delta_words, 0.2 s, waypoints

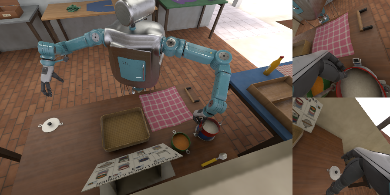R -539 588 535, -1 100 0, -24 0 -97, 96, tips 15 -12 123, 21 106 124, 4 106 125. L 369 772 404, 33 91 -25, 72 -42 -56, 0, tips 16 -39 124, 22 -54 125, 4 -53 125. Base. Camera 1664, 1 79 62, 100 -1 0

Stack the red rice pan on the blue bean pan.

R right 0t500500500 L up 2 near 1 tipaway 0 open 1t500501500i500499500m500499500 B500500500
